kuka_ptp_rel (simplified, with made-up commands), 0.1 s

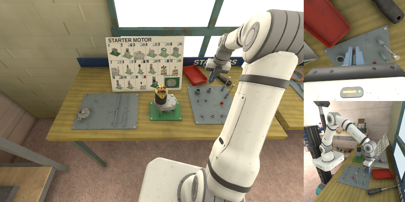R joints 3 32 92 0 56 0, 635 -35 69, 0 0 -100, -5 -100 0, 7. Torso joints 407. Camera -3 167 605, 60 14 -79, 23 -97 0

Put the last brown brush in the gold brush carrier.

PTP_REL {A1 -1.55, A2 -2.51, A3 1.99, A4 -0.01, A5 0.39, A6 -1.83}
GRIP(0.0)
